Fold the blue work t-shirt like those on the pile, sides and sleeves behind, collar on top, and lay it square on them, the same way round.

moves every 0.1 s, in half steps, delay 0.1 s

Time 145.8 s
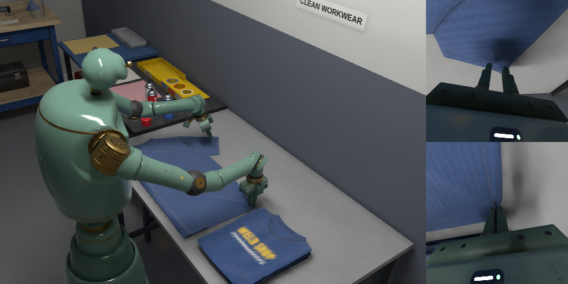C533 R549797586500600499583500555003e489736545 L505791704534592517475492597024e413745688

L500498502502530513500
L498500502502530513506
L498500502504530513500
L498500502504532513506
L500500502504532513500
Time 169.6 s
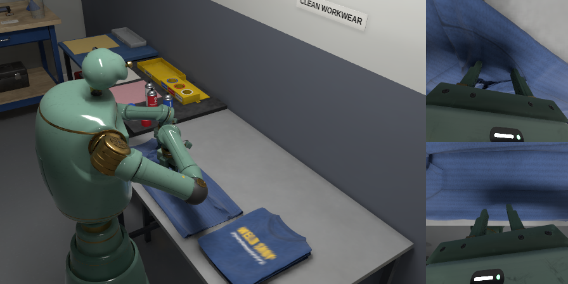C533 R465777601500600500573500431040e490738535 L452794667500600500577500436064e385750694

L478500474
L477500471
L475500471e489506492
L475500471
L475500469
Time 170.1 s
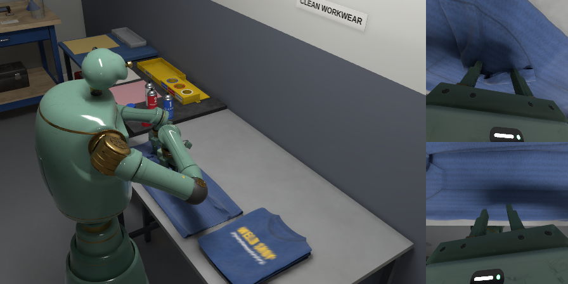C533 R465777601500600500573500431040e490738535 L447794661500600500577500436064e382751693

L475500471
L475500471
L475500469500500502500
L474500467
L472498464498500502500
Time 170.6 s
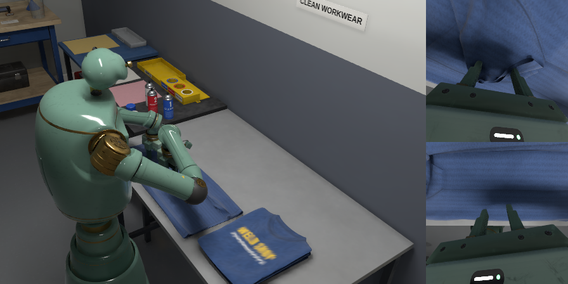C533 R465777601500600500573500431040e490738535 L440794653500600500577500436064e380752692

L470500466e494508491
L474500467500500502500e496510489
L475500469499500504500e498508489
L480498476e499506494
L483498481498500502500
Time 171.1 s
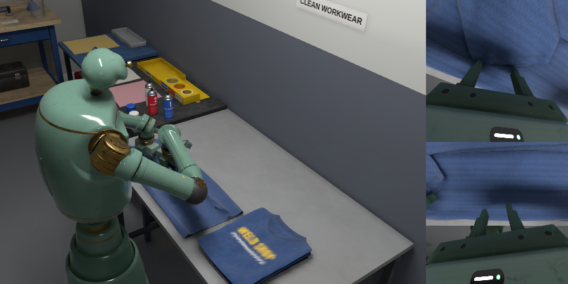C533 R465777601500600500573500431040e490738535 L433794644499600499577501437064e379753690

L490496488498500502500
L495492495497502504503
L500480502497504506500
L499468506497504506494
L500462510497504504500
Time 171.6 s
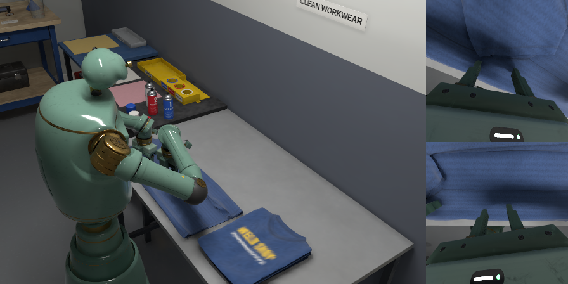C533 R465777601500600500573500431040e490738535 L431792642496600497576501435067e380753691

L499466514497506504496
L502470521498510502500
L508476532500512498496
L514478545503514496500
L518480556503514496496e483480517
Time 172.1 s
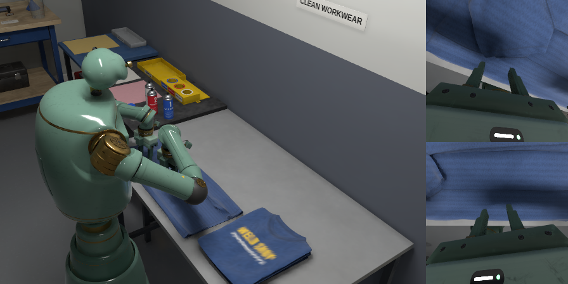C533 R465777601500600500573500431040e490738535 L431784647494600496571501430051e383746697

L526480570503514496500e479480516
L528484578503514496496e477480514
L533484589503514494500e479480513
L536486594503514494497e482486511
L539488599503514496500e491490506
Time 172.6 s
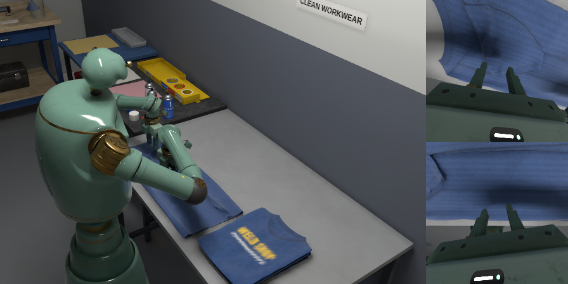C533 R465777601500600500573500431040e490738535 L438779666498600499562500421043e378740702

L535490596503512496500e496496501
L523494563
L508498524502502498500
hold
hold
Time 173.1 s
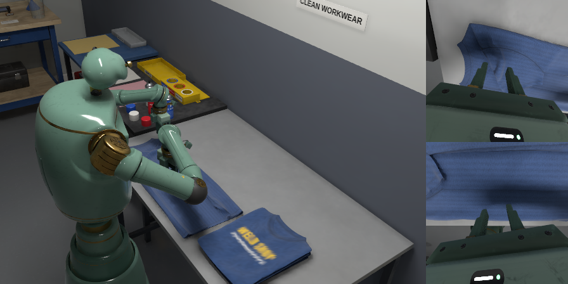C533 R465777601500600500573500431040e490738535 L445777684500600499555500417040e377739702

B500499499
B499493495
B498481487
B497468478
B496457471
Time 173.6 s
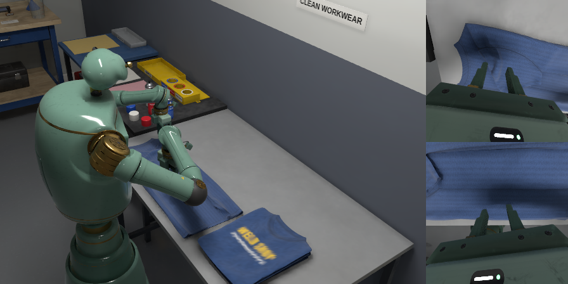C533 R466777597500600500571500430040e490738530 L448778680500600500554500416040e380739699

B495451466
B494449465
B495451467
B496457471
B497468478
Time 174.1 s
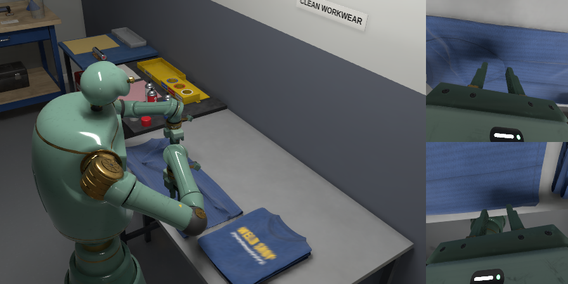C533 R474777563500600500563500422040e490738495 L465777648500600500544500410040e400739676

B498481487
hold
hold
hold
hold
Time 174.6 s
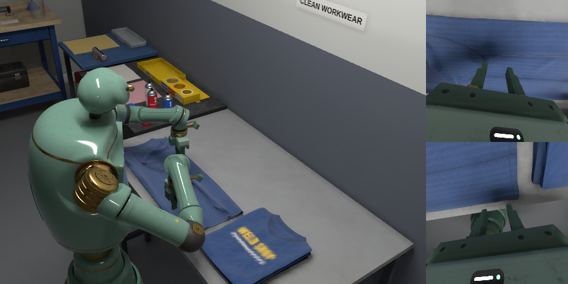C533 R476777551500600500559500420040e489738482 L471777636500600500540500408040e407739666

hold
hold
hold
R503500496 L515500484
R505502495 L530498469500498500500
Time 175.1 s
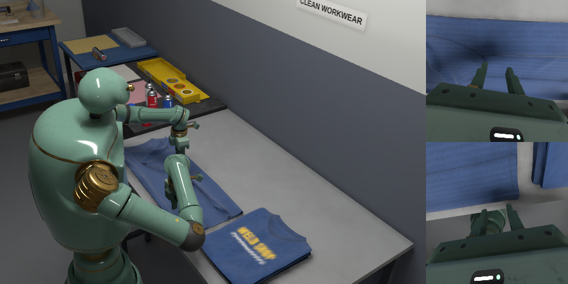C533 R476777551500600500559500420040e489738482 L471777636500600500540500408040e407739666

R509504494500502500500 L540500457500496500500
R510506492500502500503 L545500453500496500500
R510506492500502500500 L550500448500496500500
R510506492500502500495 L553500445500494498503
R512508492 L555500441500494498500
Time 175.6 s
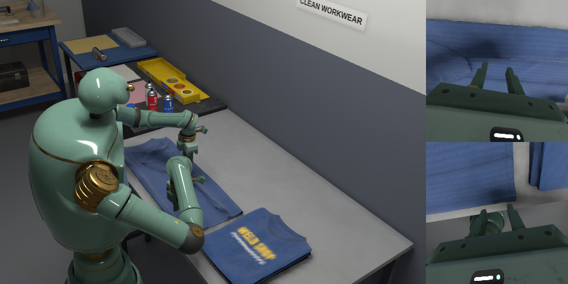C533 R478778550500600500559500419043e489739480 L481777626499600500542501409040e421741661

R512510490500502500494 L558502439498494500495
R512510490500502500504 L560502436498496500500
R510510490500502500500 L560504436500494498500
R510510492500502500500 L563504434500494498500
R510512492500502500500 L560506436498494498500
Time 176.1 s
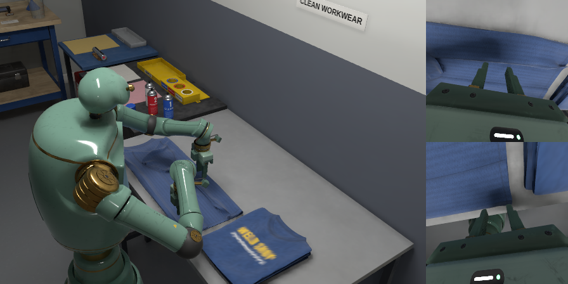C533 R481781547500600500557500418037e487740477 L497778610499600500547501412038e439743650

R509512494500504500500 L560506438498494498500
R507514493 L558508437498494498500
R507514493 L556508439500494498503
R505514495500500500503e487516494 L553510443500494498500
R505514495 L550510446498494498495
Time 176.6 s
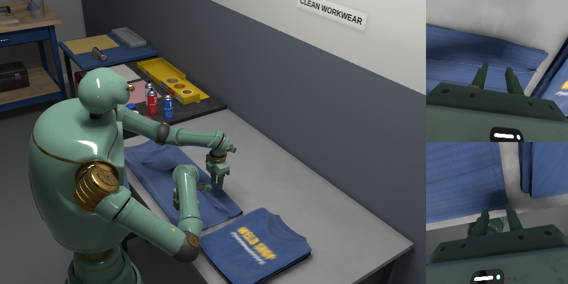C533 R483785545500600500555500417037e485742474 L512780593499600500552501414042e454743633

R505514497500500498496 L548510450498496498500
R505514497 L543512455500496498500
R503514496 L540516458500496498500
R501512496 L535524464
R500512498500500500500 L530532469
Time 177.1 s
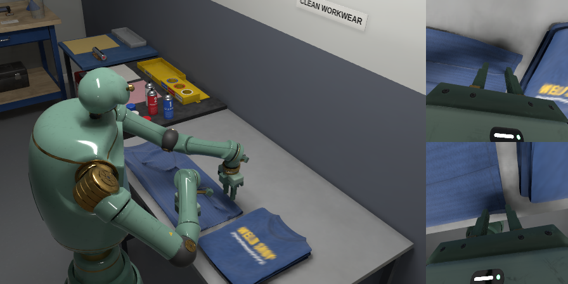C533 R485788544500600500555500417036e483746473 L525783581499600501555501416037e462740616

R500510498 L525538474498500498500
R500508498 L520536477
L513522486
R500502500
hold
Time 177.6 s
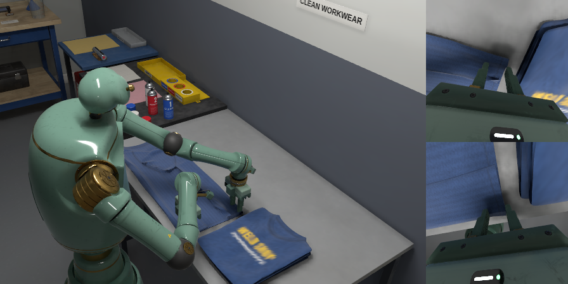C533 R485791544500600500555500417036e481747473 L531791574500600500555501417037e466737606

hold
hold
hold
R498498500
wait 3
R498502500500500500496 L498504502500500500496
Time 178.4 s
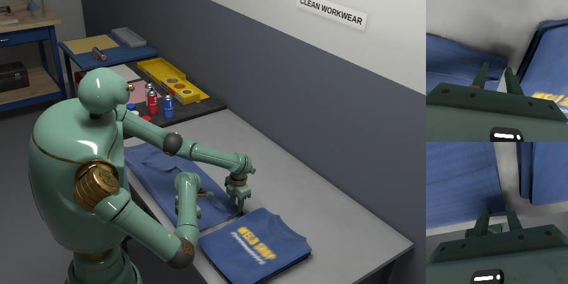C533 R485791544500600500555500417036e481747473 L531791574500600500555500417037e465738607

R498510502 L495514503
R497516504 L495520503
R497516504 L495520503
R498514502 L496516501
R498510502 L498512502
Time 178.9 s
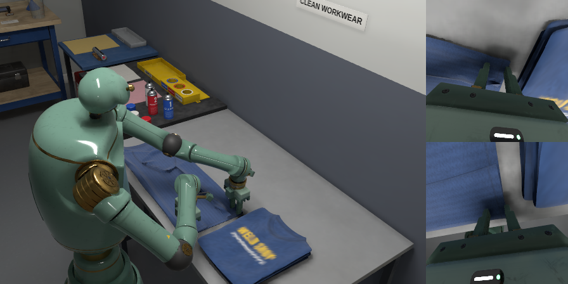C533 R485794544500600500555500417032e480749473 L530795575500600500555500417033e465739607

R500506500 L500510500
R500504500 L500508498
R500504500 L498508500
R500504500 L498508500500500502500
R500504500
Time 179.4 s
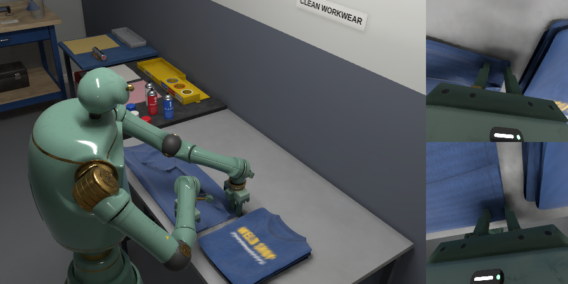C533 R485796544500600500555500417032e479750473 L530797575500600500555500417032e464739606

R500506500
R500506500
R500504500
R500504500500500500497 L498506500500500500497
L498506502
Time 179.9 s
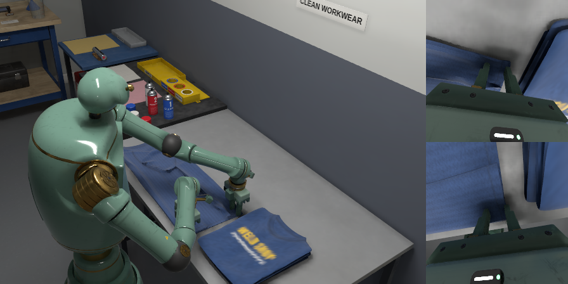C533 R485797544500600500555500417031e479750473 L530797575500600500555500417032e465739606

R498504502500500500497 L497506504500500500497
R497504504 L497508504
R497504504500500500497 L497508504500500502497
hold
R498504502500500502497 L497506504502500500497
